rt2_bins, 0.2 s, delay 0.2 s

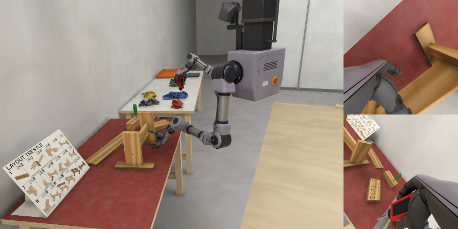R 741 -46 357, 16 -1 -99, 53 84 8, 31, tips -7 19 121, 22 61 123, 5 70 125, -13 77 122, -32 65 110. L 440 463 118, 75 67 -3, 3 2 100, 96, tips 15 12 123, 26 -106 124, 5 -106 126, -11 -40 66, -27 -37 60. Base. Camera -802 1177 801, 76 -55 -34, -60 -80 -6

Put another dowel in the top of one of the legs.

0 123 109 128 129 131 116 213 128 128 128 128 128 128 128 128 128 128 128 128 128 128 128 130 120 127 116 126 138 43 128 123 128 128 133 128 128 134 129 128 128 128 128 128 128 128 128 128
